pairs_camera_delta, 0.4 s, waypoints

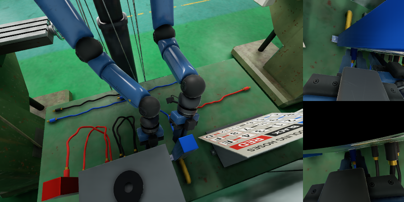R -3 212 574, 2 86 51, -95 17 -26, 15. L 107 150 536, -12 89 45, -91 8 -40, 15. Base. Camera 667, -4 -50 -87

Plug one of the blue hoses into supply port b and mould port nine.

R: position x=+2 y=+6 z=-3 rotation rx=-1.3 ry=+0.6 rz=-0.2 grip=-15 | L: position x=+3 y=+6 z=-3 rotation rx=-1.6 ry=+0.1 rz=-0.9 grip=-15 | base forward=+2 left=+0 turn_left=-0.1
